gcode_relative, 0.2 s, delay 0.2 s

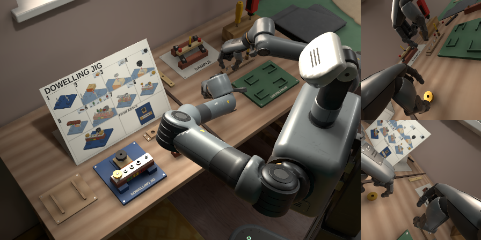R 442 -400 125, 0 0 -100, 100 6 0, 14, tips 17 25 123, 25 67 125, 6 44 75, -13 40 67. L 440 -257 55, 1 0 -100, -62 79 0, 27, tips 16 -17 123, 26 -76 125, 6 -44 75, -13 -40 66. Base. Camera 55 770 1226, 29 -58 -76, -89 -46 1

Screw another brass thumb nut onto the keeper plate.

T1 G91 G1 X0.0 Y0.0 Z0.0 A0.0 B0.0 C0.0 S13.6
T2 G91 G1 X2.0 Y0.7 Z-14.0 A0.0 B0.0 C0.0 S26.2
T2 M100 (thumb) 0.5 -1.1 0.0
T2 M100 (index) 0.2 1.6 0.0
